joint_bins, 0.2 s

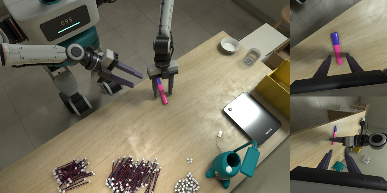R joints 130 20 -120 114 -114 26 -36, 491 96 171, 51 61 -60, 16 62 77, 52. L joints -54 143 39 101 105 -43 28, 552 213 16, 31 -13 -94, 38 93 0, 62. Torso joints 186. Camera 862 -144 885, -36 28 -89, 60 80 1

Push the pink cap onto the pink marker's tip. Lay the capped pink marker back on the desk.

128 128 128 128 128 128 128 103 132 127 130 128 132 123 125 127 128
